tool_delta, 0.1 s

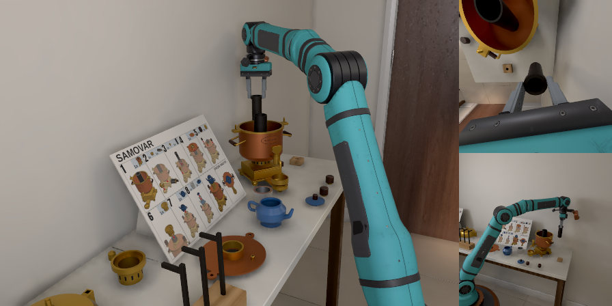R 92 289 1462, 0 100 0, -96 0 29, 44. Camera 564, -1 33 94, 100 4 0

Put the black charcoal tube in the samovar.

R552483441500500472496
